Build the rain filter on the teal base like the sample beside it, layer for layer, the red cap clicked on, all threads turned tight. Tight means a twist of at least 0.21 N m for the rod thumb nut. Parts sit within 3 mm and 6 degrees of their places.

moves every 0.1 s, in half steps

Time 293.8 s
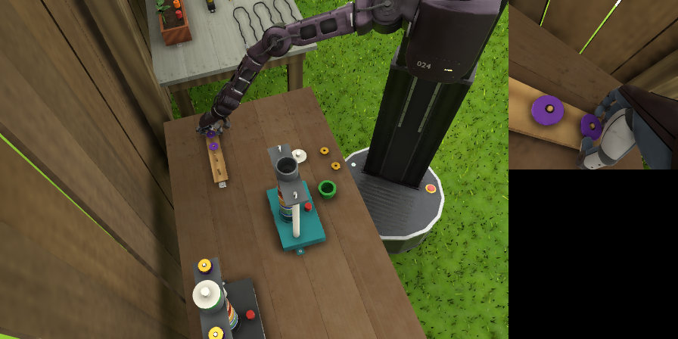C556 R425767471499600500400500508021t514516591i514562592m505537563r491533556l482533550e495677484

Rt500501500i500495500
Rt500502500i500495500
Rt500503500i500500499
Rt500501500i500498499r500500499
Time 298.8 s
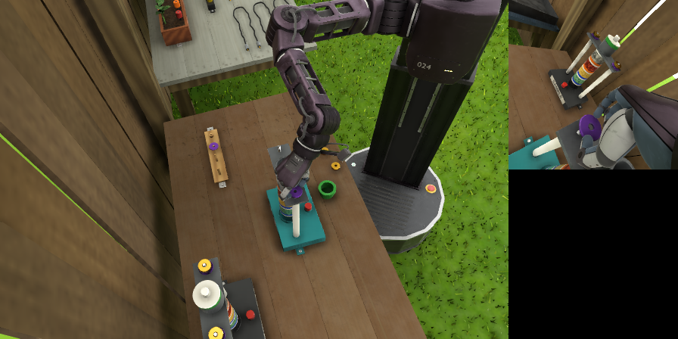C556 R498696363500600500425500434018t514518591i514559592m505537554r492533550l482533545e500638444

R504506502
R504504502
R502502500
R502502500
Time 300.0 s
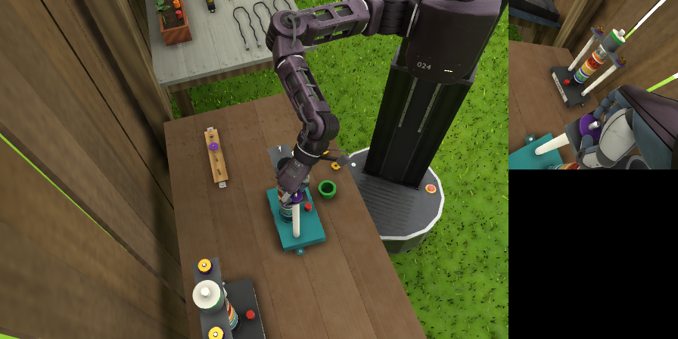C556 R498702363500600500425500434018t514518591i514559592m505537554r492533550l482533545e499641443

R502506502
hold
hold
R502498500i501495499r500501499l500501500
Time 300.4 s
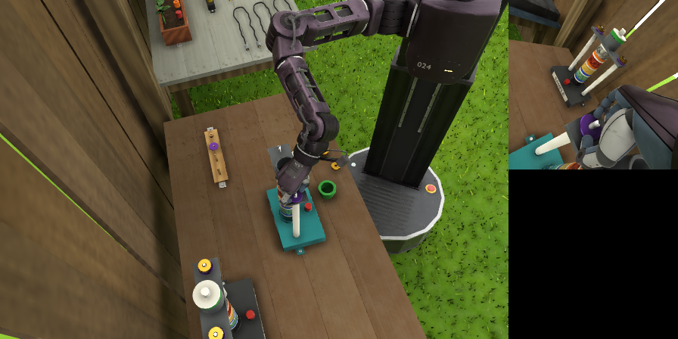C556 R498702363500600500425500434018t514518591i514559592m505537554r492533550l482533545e499642443

Rt500501500i500498500
R502498500500502500500t500499500i500501500r500499500l500499500
R504494500t500497500i500503500r500499501l500499500
R502480502t499494501i499505500
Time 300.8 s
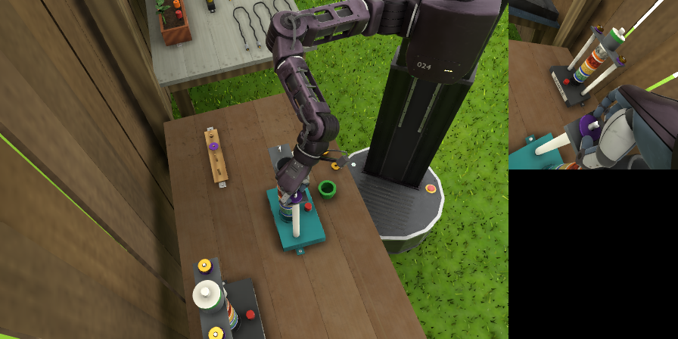C556 R498701363500600500425500434020t514516591i514561592m505537554r492533550l482533545e499642443

R500464506t498493500i499508499m500500503r500500501l501500501
R488450522500502500500m500500505r500500502l501500503
R472444542500506500500t499498499m500500505r500501504e488474546
R457450564500510500500t501500500m500500505e483478566
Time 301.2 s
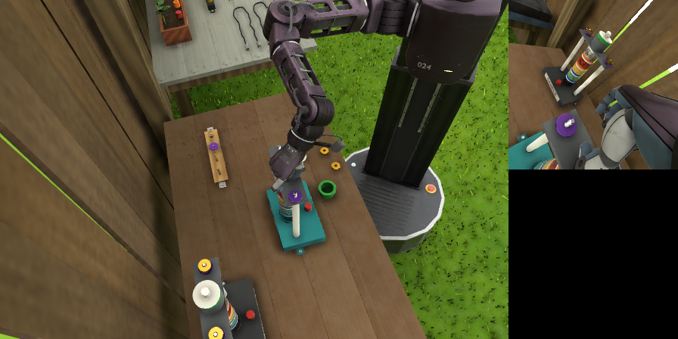C556 R495693367500600500423500436029t512510591i513568591m505537559r492533552l482533547e498638449

R445462580500514500500t501500500r500501503l500500502
R437484589502516500500
R435504591502518500500m500500501
R439526585502516500500r500500501l500500501
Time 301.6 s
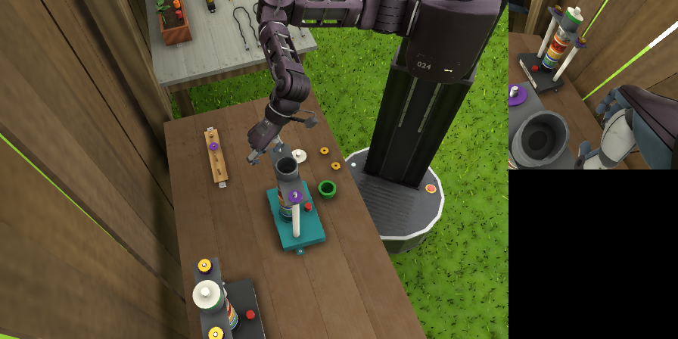C556 R480690387500600500416500446029t513510591i513568591m505537562r492534555l482533549e494639466

R441544581500514502500
R445558574500514502500e495532566
R449566570500514500500
R449572566500512500500
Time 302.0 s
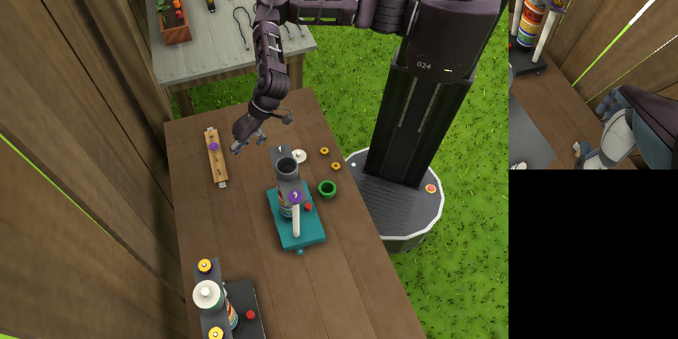C556 R468702403500600499411500455029t513510591i513568591m505537562r492534555l482533550e492646480

R451576564502512500500
R451578566502512500500
R451574564500512502500
R451572566500512502500
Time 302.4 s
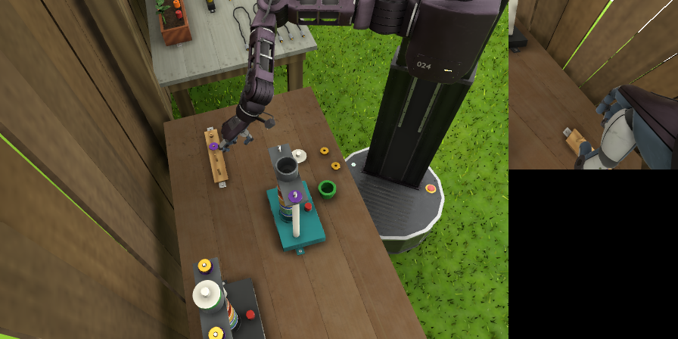C556 R457719417500600500407500463029t513510591i513568591m505537562r492534555l482533550e493653489

R451572568500514500500
R449570570500514500500
R449568570500514500500
R449566572500514500500
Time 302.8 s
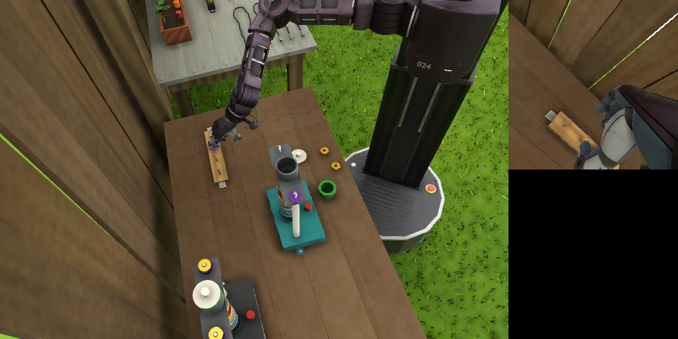C556 R446734432501600500404501472029t513510591i513568591m505537562r492534555l482533550e494657493

R449564572500514502500e502520502
R449566572500514502500e502522494
R449566572500514502500e500526486
R451566566500512500500e498532474
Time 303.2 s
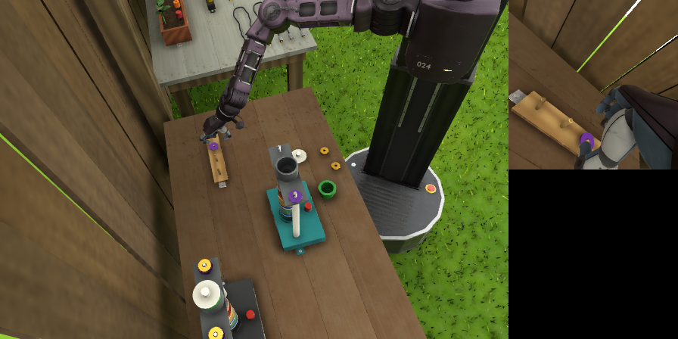C556 R434748448500600500402500482029t513510591i513568591m505537562r492534555l482533550e494662492

R457566560500512500500e498536464
R470554542500508502500
R482538524500506502500
R494520510
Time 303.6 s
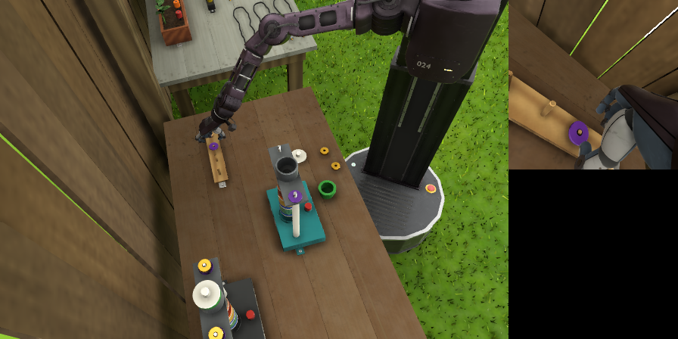C556 R428759456500600500401500487029t513510591i513568591m505537562r492534555l482533550e494669485

R500506502
hold
R504498500
hold
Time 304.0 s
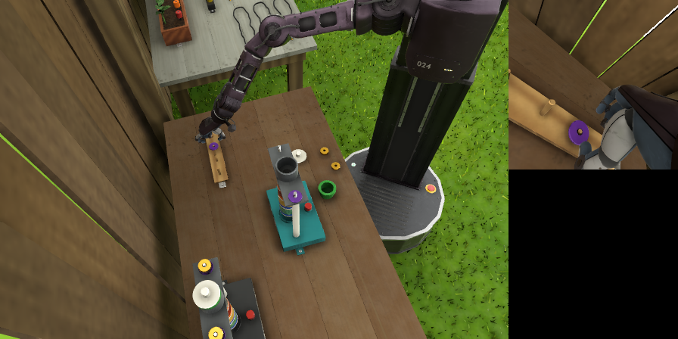C556 R428760456500600500401500488029t513510591i513568591m505537562r492534555l482533550e494669484

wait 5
R504500498
hold
hold
hold
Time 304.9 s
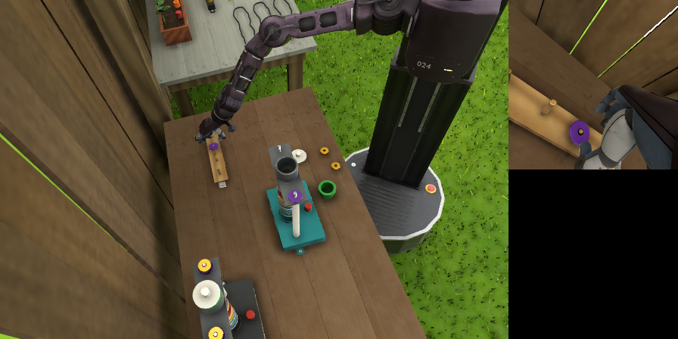C556 R428760456500600500401500488029t513510591i513568591m505537562r492534555l482533550e494669484

R504518500
R504536500
R502534498
R502522498
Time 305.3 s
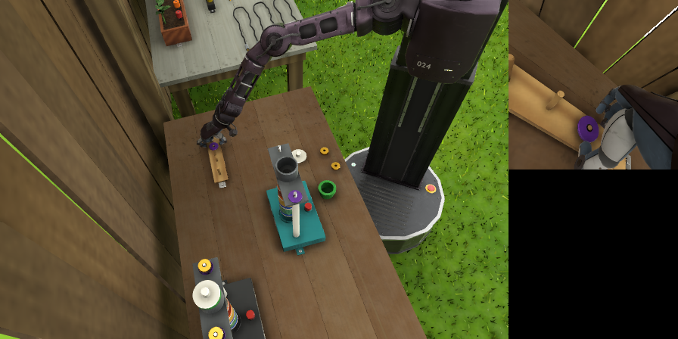C556 R428766456500600500401500488029t513510591i513568591m505537562r492534555l482533550e494674481

R502510500
R504504502
hold
hold
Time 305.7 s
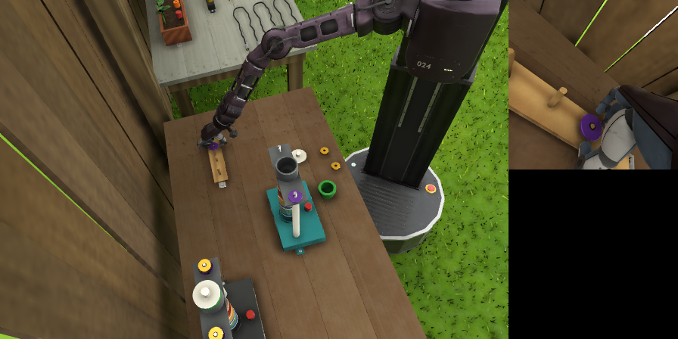C556 R428767456500600500401500488029t513510591i513568591m505537562r492534555l482533550e494676479

hold
Rt500506499i500495500
hold
Rt500505500
Ri501495500
